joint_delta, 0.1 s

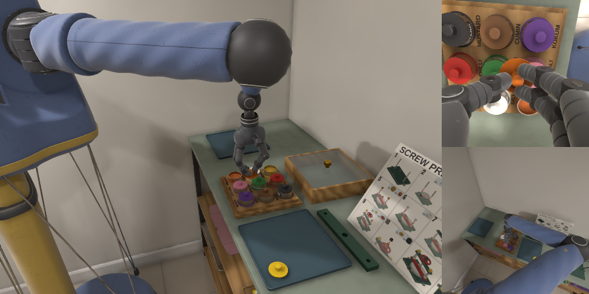R joints 94 69 -114 120 -72 -9 -15, 572 -451 128, 0 0 -100, -90 44 0, 5, tips 0 -16 176, 15 12 178, -15 10 178. Torso joints 873. Camera -100 -1162 749, 53 70 -47, 77 -63 -6

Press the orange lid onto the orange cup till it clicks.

R496452500514505497559495t500505498i500495498m500496499
